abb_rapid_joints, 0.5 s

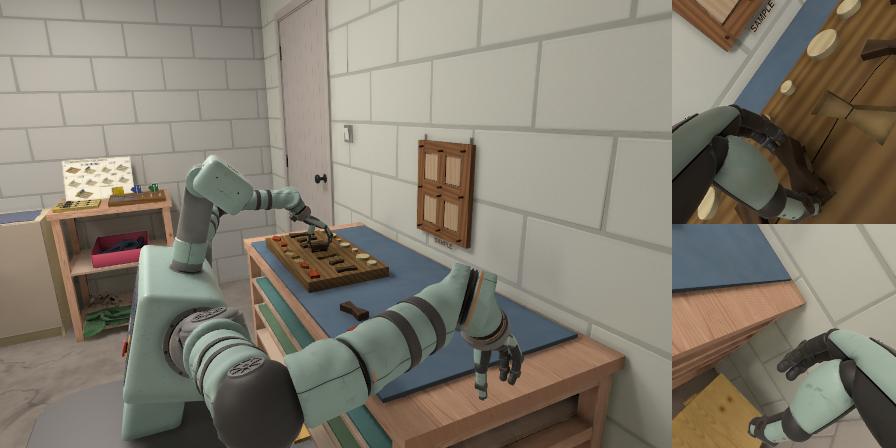R joints 114 116 -88 104 127 -71 17, 496 -457 150, 0 -4 -100, 97 26 -1, 50, tips 13 8 104, 17 70 106, 4 71 105. L joints 102 99 -95 73 138 -58 -9, 588 535 75, 0 0 -100, -98 21 0, 54, tips 13 -6 105, 18 -72 105, 4 -73 105. Torso joints 138. Base. Camera 58 -887 568, 37 89 -27, 92 -40 -3
T_ROB_R: MoveAbsJ [114.0,116.0,-88.4,104.3,127.0,-71.5,16.9], vmax, fine, tool0;
T_ROB_R: g_MoveTo 50.5;
T_ROB_R: Set_thumb [12.7,7.8,104.3];
T_ROB_R: Set_index [17.3,70.5,105.7];
T_ROB_R: Set_middle [3.5,71.2,105.2];
T_ROB_L: MoveAbsJ [102.3,98.5,-94.7,72.6,138.3,-58.0,-8.7], vmax, fine, tool0;
T_ROB_L: g_MoveTo 54.0;
T_ROB_L: Set_thumb [12.7,-5.7,104.5];
T_ROB_L: Set_index [18.2,-71.9,105.3];
T_ROB_L: Set_middle [3.5,-72.8,105.0];
Set_torso [138.2];
Set_base [0.0,0.0,0.0];

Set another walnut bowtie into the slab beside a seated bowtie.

T_ROB_R: g_MoveTo 50.3;
T_ROB_R: Set_thumb [12.8,7.8,104.4];
T_ROB_R: Set_index [17.6,70.9,105.7];
T_ROB_L: MoveAbsJ [102.3,98.3,-94.7,72.5,138.1,-57.8,-8.6], vmax, fine, tool0;
T_ROB_L: g_MoveTo 39.1;
T_ROB_L: Set_thumb [15.1,-28.7,101.6];
T_ROB_L: Set_index [17.8,-56.9,104.1];
T_ROB_L: Set_middle [3.5,-65.7,104.9];
Set_base [0.0,0.1,0.0];
